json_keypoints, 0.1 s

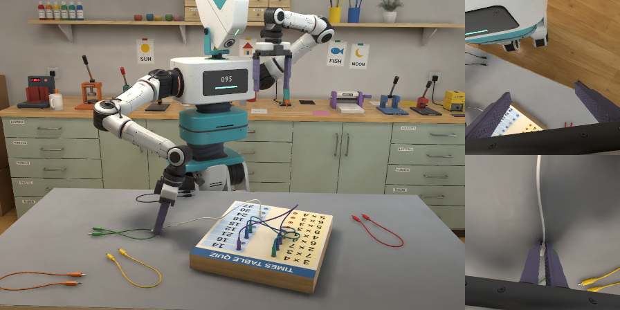R 430 -413 15, -13 -28 -95, 89 -45 0, 10. L 278 126 412, 0 0 -100, 1 100 0, 128. Base. Camera 1613 -838 660, -82 49 -30, 51 86 1
{"right": {"points": [446.0, -380.3, 129.4, 416.5, -406.6, 15.1, 443.4, -420.2, 15.2]}, "left": {"points": [277.7, 126.1, 532.5, 278.3, 199.8, 412.3, 277.1, 51.8, 412.7]}, "base": [0.0, 0.0, 0.000]}

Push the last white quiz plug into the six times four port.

{"right": {"points": [447.7, -374.6, 126.1, 422.4, -404.2, 12.1, 440.4, -412.9, 12.1]}, "left": {"points": [280.0, 122.9, 532.5, 281.3, 196.6, 412.3, 278.8, 48.6, 412.7]}, "base": [2.8, 0.0, -0.023]}
